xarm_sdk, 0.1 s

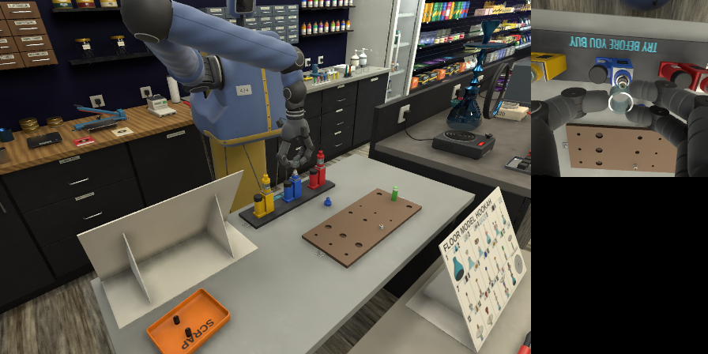R 547 -31 158, 1 0 -100, -22 97 0, 18, tips 0 -22 158, 15 19 160, -15 18 160. Base. Camera 1379 -538 640, -80 37 -48, 44 89 -5
arm.set_servo_cartesian([547.3, -31.3, 158.5, -179.7, 0.3, -167.0])
arm.set_gripper_position(100)
arm.move_thumb(0.0, -22.2, 158.3)
arm.move_index(15.2, 18.7, 160.3)
arm.move_middle(-15.2, 17.9, 160.0)
base.move(0.0, 0.0, 0.0)

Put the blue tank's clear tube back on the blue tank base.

arm.set_servo_cartesian([541.8, -30.0, 151.0, -179.8, -0.2, -167.0])
arm.set_gripper_position(81)
arm.move_thumb(0.0, -20.5, 157.0)
arm.move_index(15.2, 16.1, 159.2)
arm.move_middle(-15.2, 17.5, 159.5)
base.move(0.1, 0.0, 0.0)
